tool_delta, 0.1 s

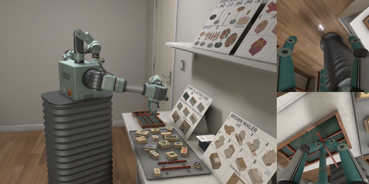R 125 606 1736, -1 100 0, -71 -1 -70, 1, tips 0 -6 147, 10 7 147, -7 4 146. L -336 394 2015, 0 100 0, 100 0 -8, 142, tips 0 82 147, 71 -41 147, -71 -41 147. Base. Camera 1507, 0 25 97, 100 -2 0

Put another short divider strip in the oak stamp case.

R435456502501501499499t500507497i490493494m507496496 L500500500
